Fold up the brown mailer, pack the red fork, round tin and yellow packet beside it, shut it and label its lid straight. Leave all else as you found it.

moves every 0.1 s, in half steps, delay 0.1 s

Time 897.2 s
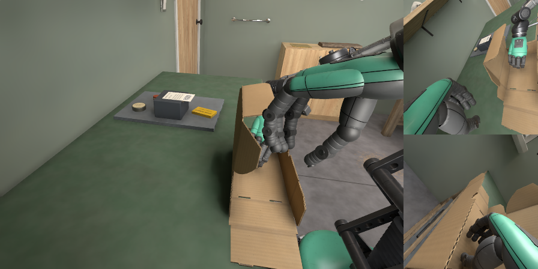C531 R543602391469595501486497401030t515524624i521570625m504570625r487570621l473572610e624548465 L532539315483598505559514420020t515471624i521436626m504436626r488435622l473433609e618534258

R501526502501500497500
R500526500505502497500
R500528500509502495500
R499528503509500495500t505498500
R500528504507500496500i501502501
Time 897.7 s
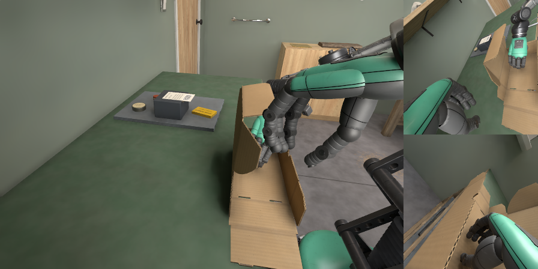C531 R543602391469595505485500401030t515523625i520567625m504570625r487570621l473572610e623548464 L532539315483598505559514420020t515471624i521436626m504436626r488435622l473433609e618534258

hold
Rt504501500i501504502
Rt503501499i501505502
Rt502502499 L496502502t500501500m500499499r500499500l500499500
Ri501506502 L495502516500498500500t500506500i500494499m500493499r500494500l500494500
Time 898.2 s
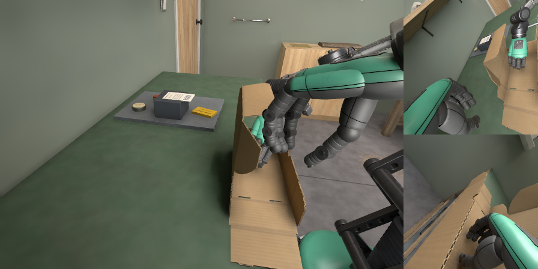C531 R542602391470595506486502401031t517522625i521567624m504570625r487570621l473572610e622548464 L532539314483598505559514420020t515471624i521436626m504436626r488435622l473433609e618534258

L489504535502494499500t500512500i500488499m500488500r500489500l500488500
Rt500501500 L484506560503490501500t500516500i500484499m500484500r500485500l500485500
Rt499501500i502507502 L481508580504486503500t500513500i500487500m500487500r500487500l500487500
L479508594502484504500
Rt498501500i502508503 L479508599502484504500
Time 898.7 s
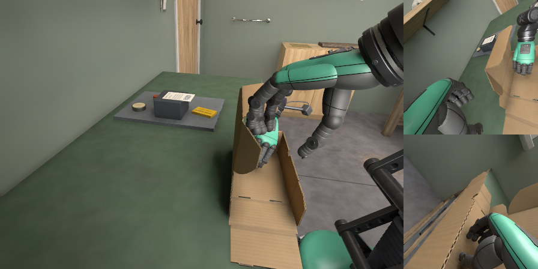C531 R542602391470595506485501401029t518524624i520567624m504570625r487570621l473572610e622548464 L531539323482598505563515424048t515484624i521422625m504421625r488422622l472419610e613536263

Rt498500500 L479510599505484504500
Ri502509503 L479512594505484504500
Ri502510502 L482520577504486503500
L484530556504490503500
Ri502510502 L490540532501494502500
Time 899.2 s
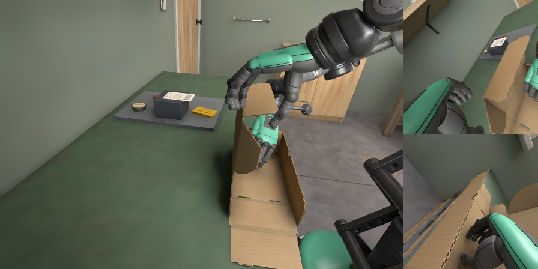C531 R542602391470595506485501401028t516525624i521567625m504570625r487570621l473572610e622548464 L526542349479598505573519434058t515490624i521417625m504416625r488416622l473414610e603541277

R500528504i502510502 L495548516
Ri502511502 L497550506
L496550502
Ri502512502 L497542499
L498534501
